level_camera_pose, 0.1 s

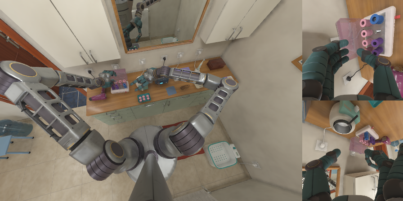R -91 875 683, -58 71 41, -57 0 -82, 93, tips 0 -62 232, 37 164 207, 0 60 235, -37 157 213. L -445 938 718, 8 69 72, -6 72 -69, 30, tips 0 31 232, 37 -28 235, 0 -28 235, -37 -28 235. Camera 1163, 0 91 42, 100 0 0
R477719421442571541443500418093t500500500i500500500m500500500r500500500 L389734430508569572494572431030t500500500i500500500m500500500r500500500

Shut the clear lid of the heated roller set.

R480717421442571541443500418119t500486500m500513500r500505495 L392734440496570571503571430030
